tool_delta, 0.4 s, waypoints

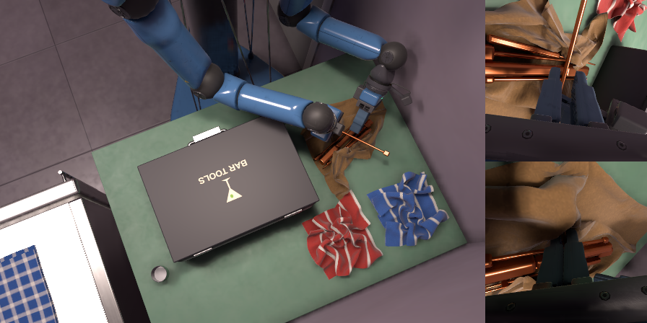R 274 1298 404, 37 91 16, 44 -33 83, 5. L 334 1259 394, -29 70 -66, -49 -70 -52, 16. Base. Camera 1339, 0 97 22, 100 0 0

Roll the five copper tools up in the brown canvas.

R500500499500500499495 L493487485516507478506 B501500500
